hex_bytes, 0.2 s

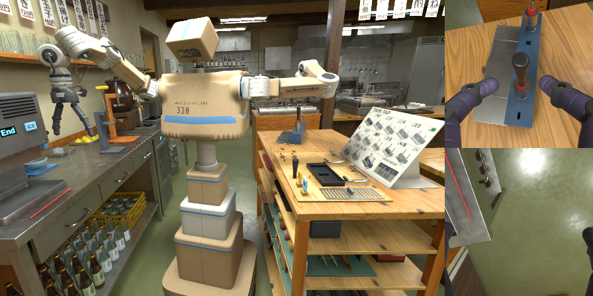R -508 157 740, 0 100 0, 96 0 -28, 126, tips 0 -74 146, 0 74 147. L 477 170 1441, 19 64 74, 97 0 -25, 40, tips 0 29 146, 0 -28 147. Base. Camera 1296, -1 30 95, 100 4 0

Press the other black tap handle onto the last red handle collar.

7F48048038008008000008008008008008008006367D866E8CF7EE758AEF800800800800800800800800800
